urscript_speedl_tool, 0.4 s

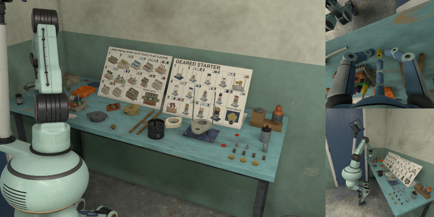R -628 752 1578, 0 100 0, -28 0 96, 26, tips 0 -21 147, 19 11 147, -18 11 146. Base. Camera 783, 1 44 90, 100 -1 0

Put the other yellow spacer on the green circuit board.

speedl(in_tool([0.000, -0.003, 0.017, 0.00, 0.00, 0.00]), a=5)
rq_move(209)
set_thumb([0.000, 0.000, 0.000])
set_index([0.000, 0.000, 0.000])
set_middle([0.000, 0.000, 0.000])
set_base([0.000, 0.000, 0.000])
